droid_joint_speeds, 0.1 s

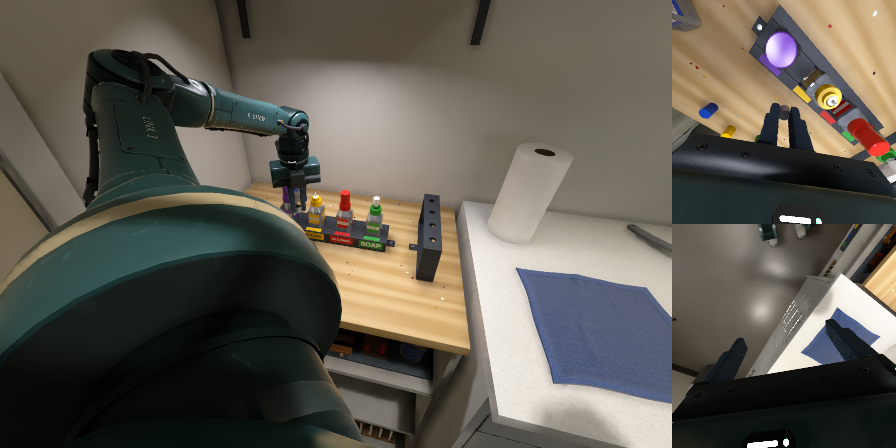R joints 123 33 -95 101 -60 97 -111, 401 -111 1240, 0 0 -100, 0 100 0, 110. L joints 16 105 -44 80 -70 67 53, 297 654 1001, 0 1 -100, 96 -27 0, 14. Torso joints 477. Base. Head 60 38. Camera 72 75 1418, 40 68 -61, 87 -50 0

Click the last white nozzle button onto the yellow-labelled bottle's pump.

[0.00, 0.00, 0.00, 0.01, 0.00, 0.00, 0.00, 0.00, -0.14, -0.46, 1.04, -0.47, -0.58, 0.81, -0.58, 1.00, 0.000, 0.000, 0.000, 0.00, 0.00, 0.00]
